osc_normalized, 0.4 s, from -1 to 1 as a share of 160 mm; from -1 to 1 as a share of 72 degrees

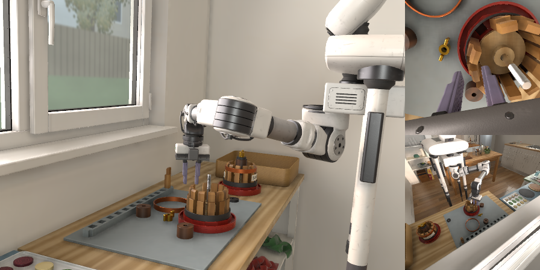R 650 18 157, 1 0 -100, -87 -49 -1, 28. Base. Camera 147 1206 494, 36 -92 -14, -93 -37 5

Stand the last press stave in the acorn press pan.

[0.368, -0.457, 0.043, -0.003, 0.000, -0.106, 0.49, 0.000, 0.000, 0.000]
